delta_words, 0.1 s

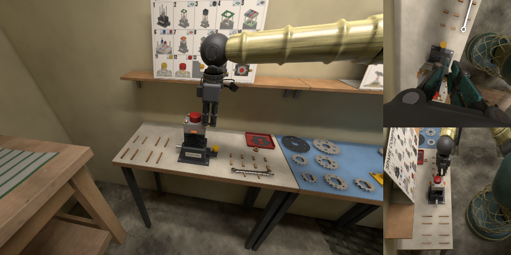R 66 287 462, -1 100 1, -20 0 -98, 13. Camera 509, 0 57 82, 100 0 0

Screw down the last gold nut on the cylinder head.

R left 6 near 8 cw 26 tipleft 1 close 12
